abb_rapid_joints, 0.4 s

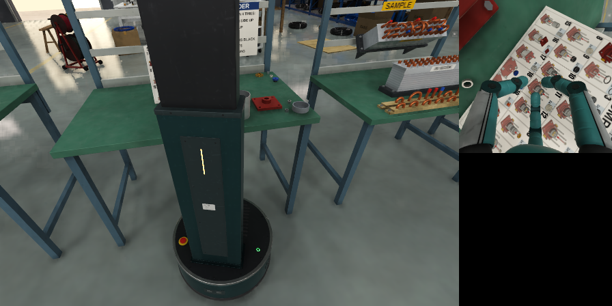R joints -19 19 85 12 -112 -22, 485 230 926, 29 55 -78, 67 46 58, 26, tips 0 -24 152, 18 10 151, -18 10 151. Torso joints 795. Base. Camera -685 -167 1328, 78 13 -62, 14 -99 -3
MoveAbsJ [-19.3,19.1,84.7,11.8,-112.3,-21.8], vmax, fine, tool0;
g_MoveTo 26.5;
Set_thumb [0.0,-23.6,151.9];
Set_index [17.7,10.2,151.0];
Set_middle [-17.8,10.3,151.0];
Set_torso [795.0];
Set_base [0.0,0.0,0.0];

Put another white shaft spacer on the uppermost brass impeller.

MoveAbsJ [-15.6,20.1,77.4,22.2,-112.2,4.9], vmax, fine, tool0;
g_MoveTo 32.1;
Set_thumb [0.0,-24.0,152.4];
Set_index [21.5,12.1,152.2];
Set_middle [-21.4,12.0,152.2];
Set_base [-0.1,0.0,0.0];
